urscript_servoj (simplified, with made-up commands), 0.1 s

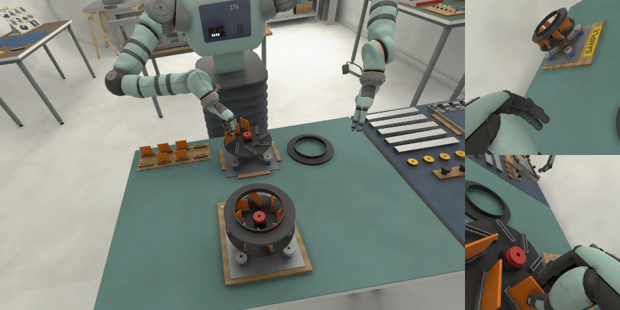R joints 47 47 -63 122 50 -71 65, 413 -58 127, 8 5 -100, 77 63 9, 0, tips 13 34 104, 20 45 105, 5 44 105. L joints 98 75 -125 94 -64 16 162, 530 330 174, 0 0 -100, -87 50 0, 46, tips 13 -10 104, 20 -68 105, 6 -69 105. Torso joints 316. Base. Camera 1099 -88 644, -74 3 -67, 13 99 -10
right: servoj([0.8290, 0.8213, -1.0963, 2.1207, 0.8784, -1.2474, 1.1381])
right: rq_move(255)
right: set_thumb([0.013, 0.034, 0.104])
right: set_index([0.020, 0.045, 0.105])
right: set_middle([0.005, 0.044, 0.105])
left: servoj([1.7143, 1.3087, -2.1776, 1.6384, -1.1235, 0.2810, 2.8243])
left: rq_move(109)
left: set_thumb([0.013, -0.010, 0.104])
left: set_index([0.020, -0.068, 0.105])
left: set_middle([0.006, -0.069, 0.105])
set_torso([0.316])
set_base([0.000, 0.000, 0.0000])

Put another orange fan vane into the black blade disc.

right: servoj([0.8161, 0.8170, -1.1007, 2.1106, 0.8599, -1.2345, 1.1308])
right: set_thumb([0.014, 0.046, 0.099])
right: set_index([0.019, 0.040, 0.103])
right: set_middle([0.005, 0.038, 0.102])
left: set_thumb([0.014, -0.010, 0.104])
left: set_index([0.020, -0.069, 0.105])
left: set_middle([0.005, -0.069, 0.105])
set_base([0.000, 0.000, -0.0004])
